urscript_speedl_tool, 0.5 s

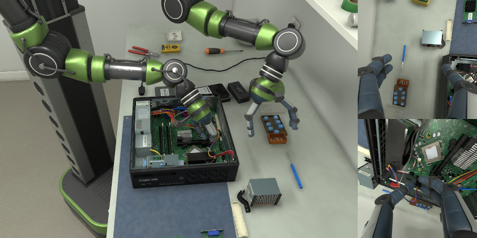R 97 666 595, 34 94 -4, -50 22 84, 8, tips 0 -14 145, 12 11 146, -12 13 146. L 269 580 551, 23 88 -41, -97 21 -8, 104, tips 0 61 146, 12 -60 147, -12 -60 147. Camera 1578, 0 70 71, 100 0 0

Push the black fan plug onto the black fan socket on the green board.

speedl(in_tool([-0.038, -0.019, 0.073, 0.12, 0.09, 0.01]), a=5) # right
rq_move(243) # right
set_thumb([0.000, 0.000, 0.000]) # right
set_index([0.000, 0.000, 0.000]) # right
set_middle([0.000, 0.003, 0.000]) # right
speedl(in_tool([0.000, 0.000, 0.000, 0.00, 0.00, 0.00]), a=5) # left
rq_move(45) # left
set_thumb([0.000, 0.000, 0.000]) # left
set_index([0.000, 0.000, 0.000]) # left
set_middle([0.000, 0.000, 0.000]) # left
